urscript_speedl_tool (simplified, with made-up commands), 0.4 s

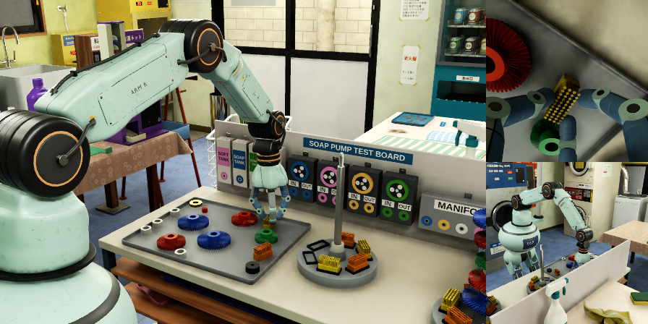R 64 571 1207, 4 100 -3, 88 -5 -47, 26, tips 0 -22 147, 17 11 147, -17 11 146. Base. Camera 1359, -1 33 95, 100 2 0

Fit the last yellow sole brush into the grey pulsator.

speedl(in_tool([-0.003, 0.008, -0.084, 0.00, 0.00, 0.03]), a=5)
rq_move(242)
set_thumb([0.000, 0.012, -0.003])
set_index([-0.008, -0.005, -0.002])
set_middle([0.008, -0.005, -0.001])
set_base([0.000, 0.000, 0.000])
